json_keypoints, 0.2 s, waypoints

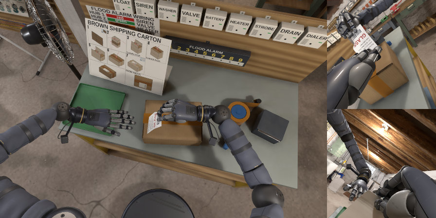R 483 138 251, -24 78 -57, -17 55 82, 0, tips 15 42 123, 21 51 126, 2 51 125, -12 45 119, -27 49 109. L 409 326 135, 11 -36 -93, -27 89 -37, 30, tips 55 -104 75, 27 -144 97, 4 -153 101, -18 -145 97, -40 -121 88. Base. Camera 242 35 992, 35 13 -93, 34 -94 -1
{"right": {"points": [511.6, 43.6, 319.8, 484.4, 132.4, 243.0, 481.1, 143.3, 259.4], "thumb": [14.9, 42.0, 122.8], "index": [21.3, 50.9, 125.5], "middle": [2.0, 50.6, 124.7], "ring": [-12.0, 45.4, 119.0], "little": [-27.1, 48.6, 109.3]}, "left": {"points": [395.7, 369.5, 245.8, 402.3, 348.5, 125.3, 415.5, 304.5, 143.9], "thumb": [55.3, -103.7, 74.5], "index": [26.6, -143.6, 96.9], "middle": [4.0, -153.1, 101.5], "ring": [-17.6, -144.7, 97.0], "little": [-39.6, -120.7, 88.1]}, "base": [0.0, 0.0, 0.000]}

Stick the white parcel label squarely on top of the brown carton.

{"right": {"points": [511.8, 44.4, 319.4, 484.8, 133.1, 242.5, 481.6, 144.0, 258.9], "thumb": [16.2, 70.2, 108.5], "index": [18.4, 27.6, 112.9], "middle": [5.5, 37.9, 116.9], "ring": [-11.7, 45.0, 118.8], "little": [-27.0, 48.6, 109.3]}, "left": {"points": [395.9, 370.2, 245.3, 402.4, 349.4, 124.7, 415.7, 304.9, 143.5], "index": [27.1, -143.0, 96.5], "little": [-40.2, -122.9, 84.9]}}
